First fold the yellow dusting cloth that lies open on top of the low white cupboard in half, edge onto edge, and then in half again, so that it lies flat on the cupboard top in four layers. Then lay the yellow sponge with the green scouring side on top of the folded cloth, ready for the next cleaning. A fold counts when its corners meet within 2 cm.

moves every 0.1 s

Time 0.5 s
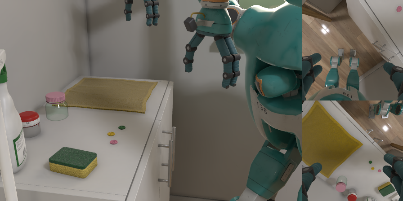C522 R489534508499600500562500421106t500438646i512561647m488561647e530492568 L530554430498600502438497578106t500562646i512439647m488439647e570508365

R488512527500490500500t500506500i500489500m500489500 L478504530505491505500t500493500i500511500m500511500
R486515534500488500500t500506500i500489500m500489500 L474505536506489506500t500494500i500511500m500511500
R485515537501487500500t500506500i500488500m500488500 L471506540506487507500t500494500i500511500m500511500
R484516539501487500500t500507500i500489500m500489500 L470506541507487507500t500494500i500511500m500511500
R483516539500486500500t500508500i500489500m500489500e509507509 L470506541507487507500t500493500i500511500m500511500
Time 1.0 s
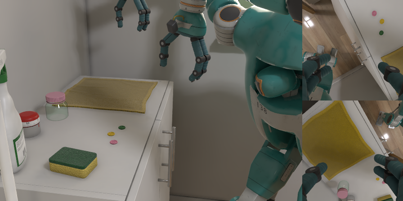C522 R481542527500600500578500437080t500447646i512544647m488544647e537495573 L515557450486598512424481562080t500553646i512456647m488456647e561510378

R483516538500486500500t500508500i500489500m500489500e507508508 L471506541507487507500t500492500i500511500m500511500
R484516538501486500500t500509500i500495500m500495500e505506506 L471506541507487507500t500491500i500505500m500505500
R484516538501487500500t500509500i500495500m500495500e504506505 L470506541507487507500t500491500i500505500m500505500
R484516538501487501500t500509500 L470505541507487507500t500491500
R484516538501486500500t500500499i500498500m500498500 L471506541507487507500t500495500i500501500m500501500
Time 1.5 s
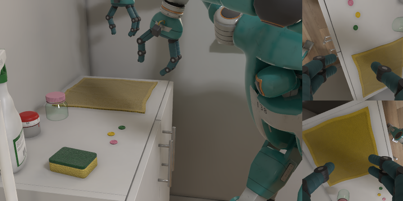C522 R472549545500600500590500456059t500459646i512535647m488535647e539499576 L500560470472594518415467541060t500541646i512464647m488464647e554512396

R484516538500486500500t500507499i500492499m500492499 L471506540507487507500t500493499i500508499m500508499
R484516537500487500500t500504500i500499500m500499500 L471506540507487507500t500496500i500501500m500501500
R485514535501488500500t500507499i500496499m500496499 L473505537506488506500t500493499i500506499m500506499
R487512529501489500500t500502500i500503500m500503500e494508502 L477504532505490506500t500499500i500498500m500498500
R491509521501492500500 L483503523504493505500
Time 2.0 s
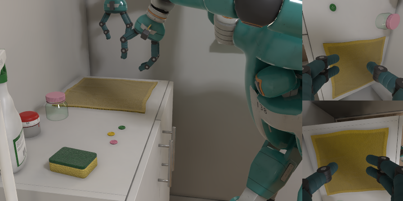C522 R464557564501600500598499478049t500466645i512531646m488531646e537502577 L485562490458588520413455517047t500533645i512469646m488469646e551515416

R495506514500495500500 L489502515503495503500
R497503507 L494501507
R499501502500499501500
hold
hold
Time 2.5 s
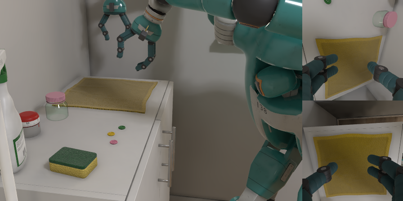C522 R463559568500600500599500483052t500465645i512534646m488534646e536503577 L482563494455587521413452512051t500535646i512467647m488467647e551516421

Ri500499500m500499500 L500501500t500499500i500501500m500501500
R500504500t500505500i500495500m500495500 L498503502501500501500t500495500i500505500m500505500
R500509500 L495507503502500502500
R500518500i500495500m500495500 L490514505504500504500t500495500i500505500m500505500
R500527500t500502500i500498500m500498500 L484521508506501505500t500496499
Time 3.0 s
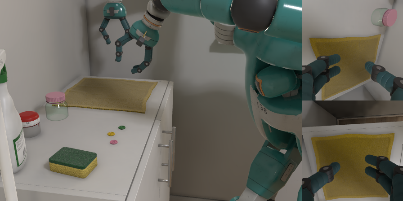C522 R463563568500600500599500483043t500469645i512529646m488529646e536503577 L479566496452585523415449510042t500530646i512471647m488471647e550518421

R501536499t500510498i500493499m500493499 L479528511508501507500t500490498i500507499m500507499
R501542500t500502500i500498500m500498500e495506502 L475532512509501509500t500497500i500502500m500502500
R501545500t500508499i500493499m500493499e493508501 L474534513510501510500t500502501i500499500m500500501
R501544500t500497501i500502500m500502500e491507500 L475534512510501509500i500498500m500498500
R502540500501500500500e491505499 L479532510508501508500
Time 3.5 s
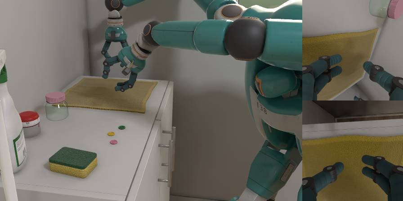C522 R463585568500600500599500483031t500476645i512524646m488524646e533506578 L466583502441572537423436502037t500527646i512473646m488474647e549534424

R501533499i500503501m500503501e490505499 L483527508506501507500t500501500
R501530500 L487526506505501505500
R500526500 L489523504504501505500
R500520501 L493518503503500504500
R500512500 L496511502502500502500
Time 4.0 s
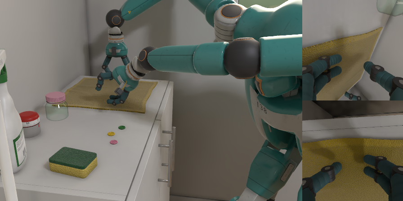C522 R463601568500600500599500483038t500472645i512527647m488527647e528508577 L459596506435562544430428497038t500528646i512473646m488473646e550546429

R501506500 L498505500501500501500
L499501500
R500500500
hold
hold
R500501500 L500502500
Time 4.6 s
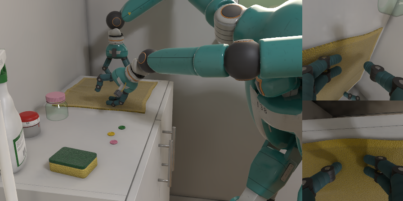C522 R463602568500600501598500483038t500472645i512527647m488527647e528508576 L459596505435561544431428497038t500528646i512473646m488473646e551547430

R500502500 L500503500
R500502501 L500503500
R500502500 L500503500
R500503500 L500503500
R500503500 L500503500
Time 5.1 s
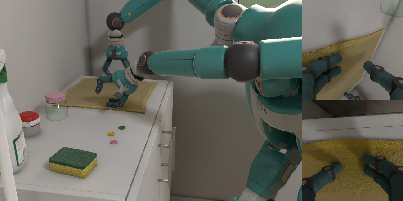C522 R463603568500600501598500483038t500472645i512527647m488527647e527508576 L459598505435561544431428497038t500528646i512474646m488473646e551548430

R500503500 L500503500
L500503500i500499501
R503502500 L502503500499500499500i500498501
R507502499 L505503499499500498500i500497501
R511503498500499500500i500501500m500501500 L509502499498500496500i500495501
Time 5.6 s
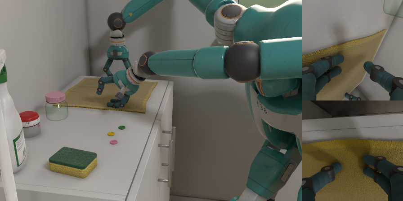C522 R465603567500600500599500483037t500472645i512526647m488525646e528508576 L460599505436563544429430498036t500528646i512477646m488473646e551548429

R514502497m500502500 L512502498496499494500i500494502
R516502496 L513502497496499493500i500493502
R515502495i500502500 L513502496495499492500i500492501
R514502494500499499500m500503500 L512502496495499492500i500492501
R512502494m500503501 L511503496496499493500i500492501
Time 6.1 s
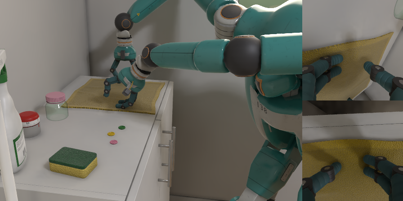C522 R471603565500600501599500484038t500472645i512526646m488526646e533505577 L466600504443573538421438502037t500528646i512475646m488473646e550544428

R509502496499499500500i500502501 L509503497497500495500i500492501
R506502497499499500500 L506502498498500496500i500491501
R504502498t500500501 L503502499i500490502
hold
Li500490502
Ri500502500 Li500489502
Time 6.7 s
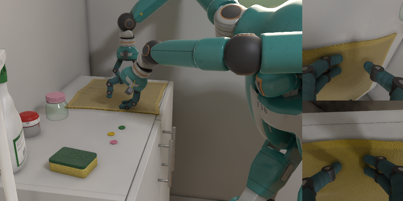C522 R474603564499600500599501485038t500472646i512527647m488527646e535504578 L469600503447577536418443503037t500528646i512475646m488473646e550543428

L501502499499500499500
R503503498500499499500 L503503498498499497500i500488502
R507503495 L506503497497499496500
R510502493500499499500m500502501 L510503495496498493500i500488502
R512502491500498499500t500500499i500502501 L512504492495498491500i500487502
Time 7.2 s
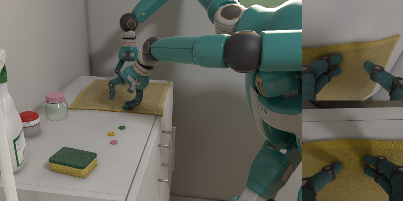C522 R477603562500600501599500487039t500472646i512527646m488527647e536503578 L473600501453583531414449504037t500528646i512474646m488473646e550542428

R512502489500497500500 L514504490494498489500
R513502487500496500500 L515504488494497488500
R512502485500496499500 L516504487493496487500
R511502483499496499500i500501500 L516504486493496487500i500488502
R510502482499496500500 L516504484493496487500
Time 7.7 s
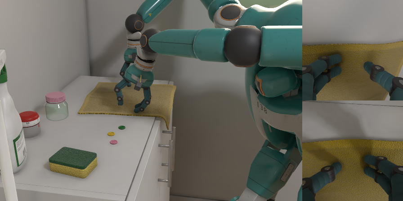C522 R483603555500600500600500494038t500472645i512528647m488527647e538501577 L481601494471594519405470503038t500528646i512472646m488473646e550539430

R509502481500495500500t500499501 L515504483494496487500
R508502481500495500500 L515505482494495487500
R506502480500495500500i500500501 L514505482494495487500
R505502481500495500500 L513504482495495488500i500493502
R504503482499495500500 L511503483496496489500i500495501
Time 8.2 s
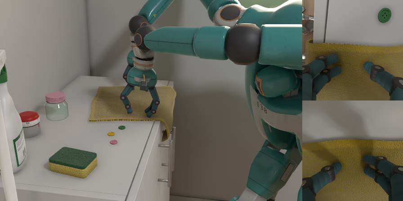C522 R486603546500600501600500502038t500472646i512527647m488527647e537500576 L488602486490599509401490498041t500528646i512467647m488473646e550539432

R503502485499496499500 L508503486497496491500i500497501
R502502489i500501500 L506503491498497494500i500499500
R501503494500499500500 L503502495498499497500i500501500
L501501497t500499499i500500499
R501502498 Lt500495499i500505499m500502500
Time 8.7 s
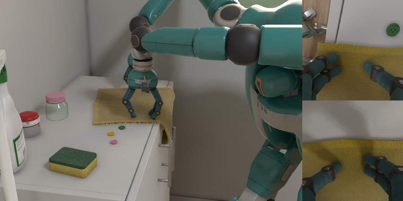C522 R487603542500600500600500506038t500472646i512527647m488527647e535501576 L491603481499600505400499494040t500527645i512467647m488473646e551539433

Lt500492498i500507498m500505499
L500500500t500491498i500508498m500506499
Rt500499500m500501500 L500497500t500494499i500506499
L500494500t500498500
L502496501499499499500t500509502i500499501m500495501
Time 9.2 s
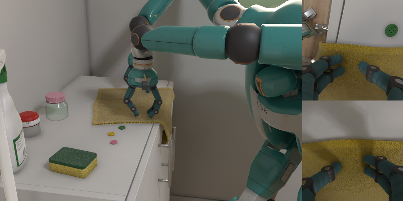C522 R487603541500600500600500506038t500472645i512527647m488527647e535501576 L491602481499600505400499494025t500519644i512475645m488479645e550538433

Ri500500499 L504500501498498498500
L503501501
L501500500
hold
hold
R500500500i500501501
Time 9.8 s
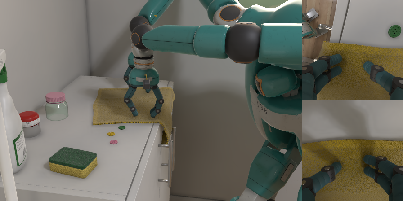C522 R487603541500600500600500506038t500472645i512527646m488527647e535501576 L493602482501600503400501493037t500528645i512474646m488474646e551538434

hold
Ri500500501
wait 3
R500502500 L500502500
L500503500
R500502500m500501500 L500503500
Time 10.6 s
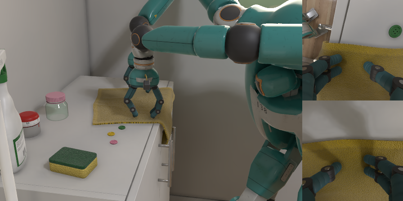C522 R487603541500600500600500506038t500472645i512527647m488527647e535501576 L493602481501600503400501493037t500528645i512474646m488474646e551539434

L500503500
R500503500 L500503501
L500503501
L500504500
L500504500
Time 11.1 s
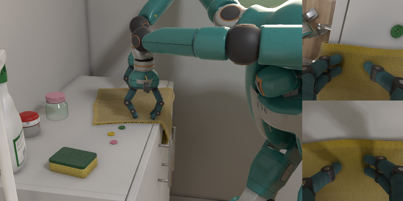C522 R487603541500600500600500506038t500472645i512527647m488527646e535501576 L493603482500600503400501493037t500528645i512474646m488474646e551539434

hold
Rt500504501i500495500m500496501 Lt500495500i500504500m500504500
Rt500505500m500496500
Rt500505500i500495500m500495500 Lm500504500
Rt500506500i500495500m500495500 Lt500496500i500504500m500504500
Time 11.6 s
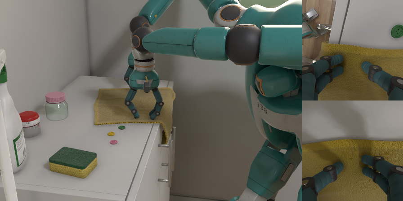C522 R487603541500600500600500506032t500475646i512523647m488524647e535501576 L493603482500600503400501493031t500524645i512476646m488477646e551539434

Rt500505500i500495500m500495500 Lt500496500i500504500m500504500
Rt500505500i500495500m500495500 Lt500496500i500504500m500504500
Rt500505500i500495500m500495500 Lt500496500i500504500m500504500
Rt500505500i500495500m500495500 Lt500496500m500504500
Rt500505500i500495500m500495500 Lt500496501i500504501m500504501
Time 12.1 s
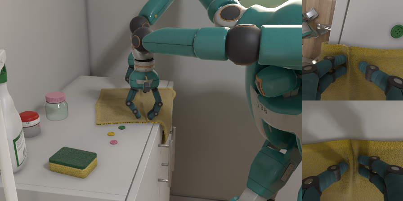C522 R487603541500600500600500506018t500482646i512517647m488517646e535501576 L493603482500600503400501493020t500519645i512481646m488482646e551539434

Rt500505500i500495500m500495500 Lt500496501m500504501
Rt500505500i500495500m500496500 Lt500496500i500504500m500504500
Rt500505500i500495500m500496500 Lt500494500i500505500m500505500
Rt500505500i500495500m500496500 Lt500494500i500505500m500505500
Rt500505500i500495500m500496500 Lt500495500i500505500m500505500
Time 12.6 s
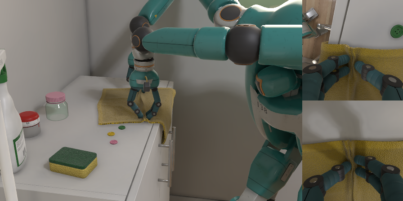C522 R487603541500600500600500506005t500489646i512510647m488512646e535501576 L493603482500600503400501493008t500512646i512487646m488488647e551539434

Rt500505500i500495500m500495500 Lt500495500i500505500m500505500
Rt500500499i500494500m500495500 Lt500495500i500505500m500506500
Rt500500499i500496499m500494499 Lt500499500i500505500m500506500
R499503501i500498499m500494499 Li500506499m500507499
Rm500494499 Li500507499m500503499
Rt500501500m500494500 Li500507499
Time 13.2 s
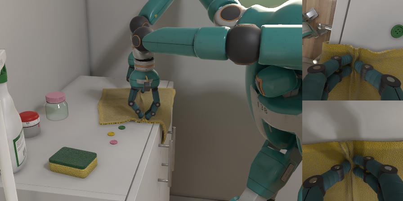C522 R487603541500600500600500506003t500488646i512508647m488508647e535501576 L493603482500600503400501493002t500511646i512491647m488492648e551539434

R499502500t500502499i500497499m500498499 L499503500i500504499
Rt500506498i500495498m500496498 Lt500494498m500506498
R499503500 Lt500493497i500504498m500507498
Ri500495498
L499503500
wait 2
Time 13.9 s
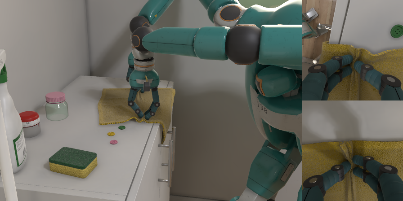C522 R487603541500600500600500506003t500488646i512508647m488507647e535501576 L493603482501600503400501493001t500511646i512492647m488493648e551539434

R498500500 L498500500500500502500
R496495500500500501500 L497496500500500504500
R493488500500500502500 L493488500500500507500
R491480500500500503500 L491480499499500510500
R489473500499500503500 L490472500499500514500
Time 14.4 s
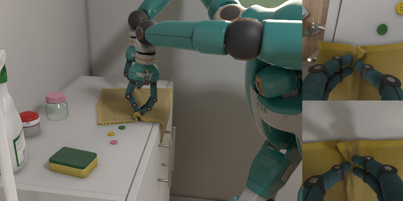C522 R484597541497600500600503506002t500488646i512508647m488507647e538500576 L489597482488599502401488493001t500511646i512493647m488493648e550535429

R486469499499500504500 L487469500500500516500
R481468499500500504500e507501503 L482467500500500517500
R476468499500500504500 L478468499500500516500
R468469499499500504500 L471469499500500515500
R462470498500500504500 L464470499501500515500
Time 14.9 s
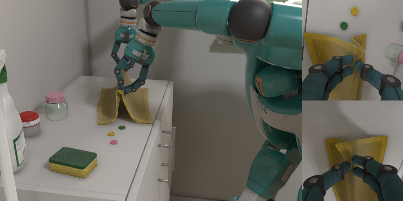C522 R471579541489599499599511506002t500488646i512507647m488507647e540500577 L477579481460591502409460493001t500511646i512493647m488494647e550524424

R459471498500500504500 L460471499501500515500
R460472498500500504500 L461472498500500514500
R465476499500500503500 L466475498500500512500
R471480499500500503500 L472480499501500510500
R479486499 L480487499501500507500
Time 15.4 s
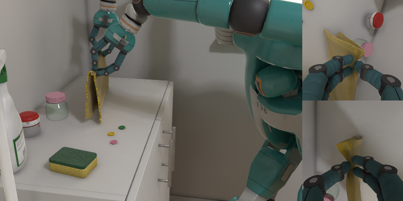C522 R452566540484599498599516506002t500488646i512507647m488507647e529503574 L458566480441581503419441492000t500511646i512493647m488494647e551522432

R488492499 L488492499500500505500
R495497500500500501500 L494496500
hold
hold
R500500500
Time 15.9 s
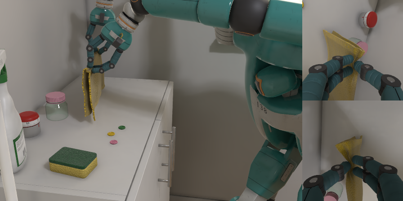C522 R450565540483599498598517506002t500488646i512507647m488507647e527504574 L456565480438579503421439492000t500511646i512494647m488494647e552522434

hold
hold
hold
hold
hold
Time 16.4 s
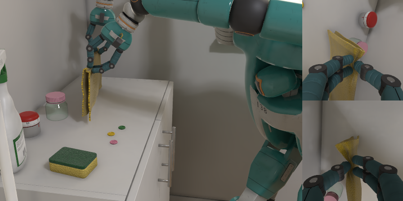C522 R450565540483599498598517506002t500488646i512507647m488507647e527504574 L456565480438579503421439492000t500511646i512494647m488494647e552522434

hold
hold
hold
hold
hold
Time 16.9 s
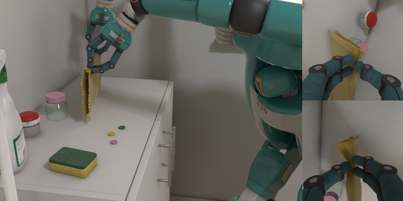C522 R450565540483599498598517506002t500488646i512507647m488507647e527504574 L456565480438579503421439492000t500511646i512494647m488494647e552522434

hold
hold
hold
hold
R503502500 L503502500500500498500
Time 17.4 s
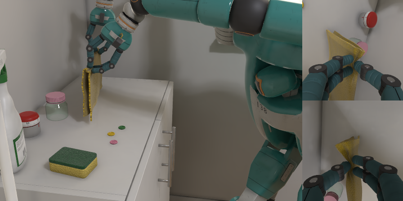C522 R450565540483599498598517506002t500488646i512507647m488507647e527504574 L456565480439579503421439492000t500511646i512494647m488494647e552522434

R506504501500500499500 L507503501500500496500
R513506501501500497500e506500503 L513506502500500493500
R520508502501500496500e510499504 L519508502499500490500
R526510502500500496500e515496505 L525510502499500486500
R530511503500500495500e518494505 L529510503499500484500
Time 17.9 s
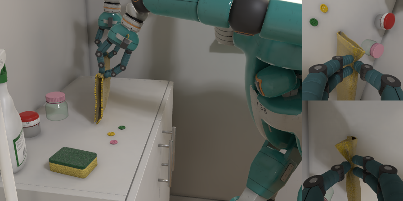C522 R459568540488599499599512506002t500488646i512507647m488507647e531503575 L464569481451587502413452493000t500510646i512494647m488493648e552522434

R533513503500500495500e518494504 L532513503499500483500
R534517503500500495500e518495504 L533517503499500482500
R534523503500500495500 L533523503499500482500
R534528503501500495500 L533528503499499483500
R531531503501500495500 L530531503499499485500
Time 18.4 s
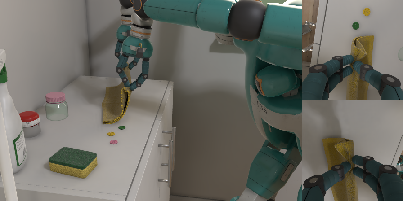C522 R478581542497600500600503506002t500488646i512507647m488507647e540499577 L484581483483599500402484493000t500510645i512494647m488493648e552526436

R527531503 L526532502500500488500
R522529503500500498500 L521530502500500491500
R518525501e502502501 L517526501500500493500
R514524501 L514524502500500495500
R512523501 L512523501500500496500
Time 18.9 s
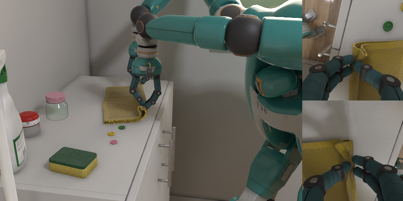C522 R488596543500600500600500506002t500488646i512507647m488507647e542499577 L494596484497600500400497493000t500509645i512494647m488493648e551534433

R510518501 L509518501500500497500
R507512500 L506512501500500498500
R503506500 L503506500
hold
hold
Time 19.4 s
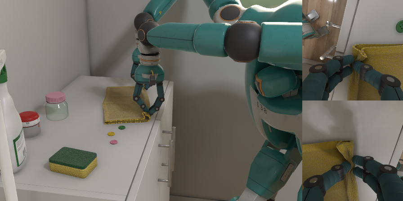C522 R491600543500600501600500506002t500488646i512507647m488507647e541499577 L496600484500600500400500493000t500509645i512494647m488493648e550537432

hold
Rt500504498i500497499m500497499 Lt500496499i500501499m500504498
Rt500499498i500503499m500503499 Lt500502499i500496499m500498498
Rt500494500i500509500m500509500 Lt500509500i500489500m500491499
Rt500492500i500511500m500511500 Lt500511500i500488500m500489499
Ri500509500m500510500 Lm500490500
Ri500505500m500505500
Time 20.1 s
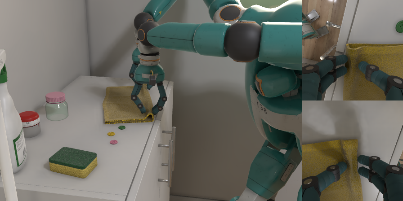C522 R491600543500600501600500506019t500481646i512517646m488517647e541499577 L496600484500600500400500493019t500519645i512483646m488483647e550537432

Lm500498500
hold
R500497500t500492500i500508500m500508500 L500498501t500508500i500491500m500492500
R501493501t500489500i500511500m500511500 L501493501t500511500i500488500m500489500
R501484500m500510500 L502484499
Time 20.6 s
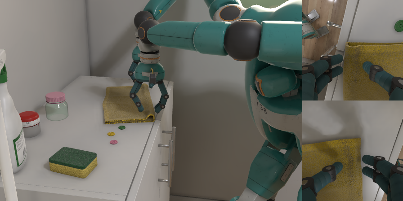C522 R491598544500600501600500506038t500472646i512526647m488526647e542498577 L497598484500600500400500493038t500528645i512473646m488473647e550536432

R501473498 L504473497
R500469496500496500500e516499503 L504470495t500506500i500494500m500494500
R497475493499490500500 L504477492500501502500t500513500i500487500m500487500
R494483491499486500500 L503485490500501504500t500520500i500480500m500480500
R492487490500483499500 L502489489501501504500t500524500i500475500m500475500
